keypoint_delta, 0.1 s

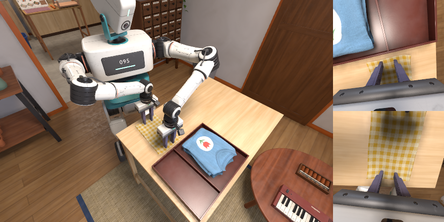R -112 730 624, -3 100 -2, -79 -4 -62, 39. L 17 730 461, -3 100 -2, -78 -4 -62, 40. Base. Camera 1504, 0 72 70, 100 -1 0

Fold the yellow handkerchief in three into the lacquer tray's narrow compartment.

R499503499504500503497500498 L500502500500500500500500500 B500500500
